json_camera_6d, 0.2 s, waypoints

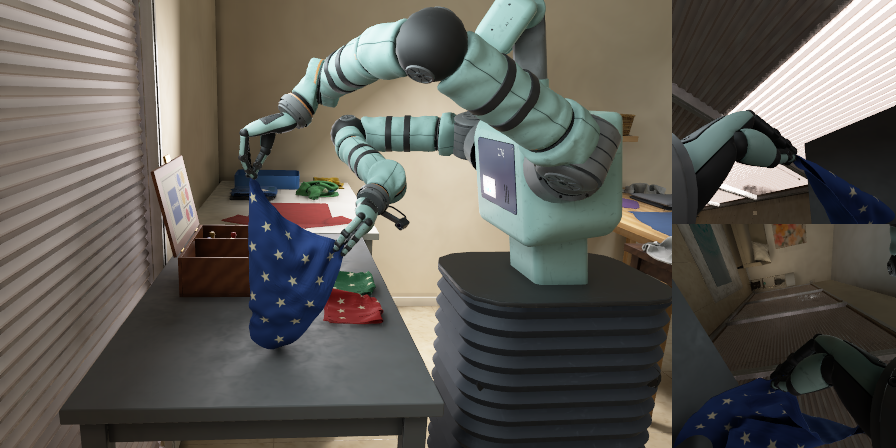R 13 47 970, -60 79 -13, 2 -14 -99, 0, tips 11 34 105, 17 39 104, 2 38 105. L -147 -91 932, -21 95 21, 87 8 49, 0, tips 12 -38 105, 17 -42 105, 4 -37 105. Base. Camera 478, 3 -97 -24
{"right": {"position": [0.013, 0.047, 0.970], "rotation": [0.800, 0.596, -0.066, 0.024, -0.142, -0.990], "gripper": 0.000, "thumb": [0.011, 0.034, 0.105], "index": [0.017, 0.039, 0.104], "middle": [0.002, 0.038, 0.105]}, "left": {"position": [-0.147, -0.091, 0.932], "rotation": [-0.454, -0.286, 0.844, 0.866, 0.082, 0.493], "gripper": 0.000, "thumb": [0.012, -0.038, 0.105], "index": [0.017, -0.042, 0.105], "middle": [0.004, -0.037, 0.105]}, "base": [0.000, 0.000, 0.000]}

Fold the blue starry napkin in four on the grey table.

{"right": {"position": [0.028, 0.030, 0.975], "rotation": [0.834, 0.550, -0.039, 0.009, -0.083, -0.997], "gripper": 0.000, "thumb": [0.015, 0.055, 0.096], "index": [0.016, 0.027, 0.098], "middle": [0.004, 0.031, 0.101]}, "left": {"position": [-0.148, -0.084, 0.942], "rotation": [-0.531, -0.280, 0.799, 0.826, 0.037, 0.562], "gripper": 0.000, "thumb": [0.015, -0.057, 0.095], "index": [0.016, -0.027, 0.098], "middle": [0.004, -0.032, 0.101]}, "base": [0.000, 0.000, 0.000]}
